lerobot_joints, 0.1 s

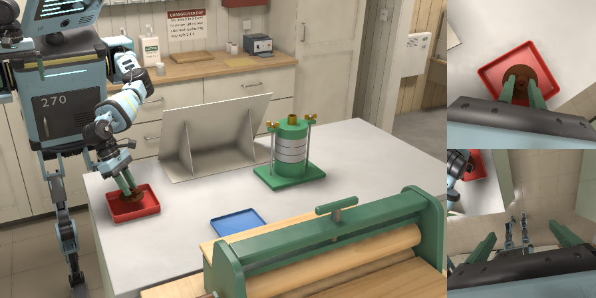R joints 138 34 -75 98 -60 115 -106, 402 -160 397, 0 0 -100, 0 -100 0, 110. L joints 110 -1 -106 50 74 -80 -83, 663 67 66, 33 29 -90, 67 -74 1, 27. Torso joints 460. Base. Camera 1840 -217 794, -79 42 -45, 48 88 -2
{"right_j1.pos": 137.5, "right_j2.pos": 34.0, "right_j3.pos": -75.1, "right_j4.pos": 97.5, "right_j5.pos": -60.5, "right_j6.pos": 114.9, "right_j7.pos": -106.4, "right_grip.pos": 100, "left_j1.pos": 109.9, "left_j2.pos": -0.9, "left_j3.pos": -105.9, "left_j4.pos": 49.6, "left_j5.pos": 74.4, "left_j6.pos": -79.5, "left_j7.pos": -83.3, "left_grip.pos": 25, "t1.pos": 460.4, "forward.pos": 0.0, "left.pos": 0.0, "turn_left.pos": 0.0}

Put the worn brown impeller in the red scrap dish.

{"right_j1.pos": 137.5, "right_j2.pos": 34.0, "right_j3.pos": -75.1, "right_j4.pos": 97.6, "right_j5.pos": -60.4, "right_j6.pos": 114.9, "right_j7.pos": -106.4, "right_grip.pos": 100, "left_j1.pos": 108.0, "left_j2.pos": -1.6, "left_j3.pos": -106.2, "left_j4.pos": 47.9, "left_j5.pos": 73.3, "left_j6.pos": -78.1, "left_j7.pos": -83.3, "left_grip.pos": 0, "t1.pos": 460.4, "forward.pos": 0.0, "left.pos": 0.2, "turn_left.pos": 0.0}
